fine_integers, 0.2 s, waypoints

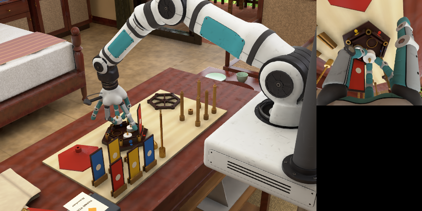R 704 -51 111, 2 -14 -99, 18 -97 14, 27, tips 0 -22 146, 95 -31 143, 13 18 146, -12 17 146, -96 -31 142. Base. Camera -240 844 875, 56 -68 -49, -78 -62 -4
70385,-5147,11080,29860,2777,40,2698,0,-2174,14569,9481,-3055,14310,1287,1790,14626,-1219,1670,14601,-9621,-3145,14225,0,0,0

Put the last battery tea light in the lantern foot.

71727,-5432,7479,29776,2233,201,1225,0,217,13022,9472,-3053,14317,-32,14,13357,-14,-31,13402,-9597,-3134,14241,-6,-4,0
